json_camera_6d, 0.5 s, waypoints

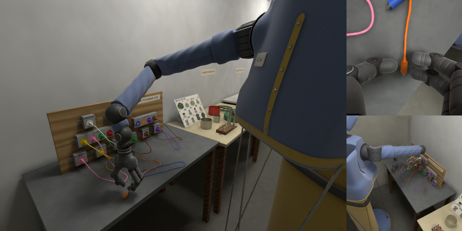R -218 338 808, 0 97 25, 95 8 -30, 22, tips 0 -23 158, 15 22 160, -15 22 160. Base. Camera 610, 0 -95 -31
{"arm": {"position": [-0.218, 0.338, 0.808], "rotation": [0.310, -0.241, 0.920, 0.951, 0.082, -0.299], "gripper": 0.022, "thumb": [0.000, -0.023, 0.158], "index": [0.015, 0.022, 0.160], "middle": [-0.015, 0.022, 0.160]}, "base": [0.000, 0.000, 0.000]}

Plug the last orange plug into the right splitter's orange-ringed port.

{"arm": {"position": [-0.219, 0.374, 0.812], "rotation": [0.312, -0.235, 0.920, 0.950, 0.086, -0.300], "gripper": 0.022, "thumb": [0.000, -0.023, 0.159], "index": [0.015, 0.022, 0.160], "middle": [-0.015, 0.022, 0.160]}, "base": [0.000, 0.000, 0.000]}
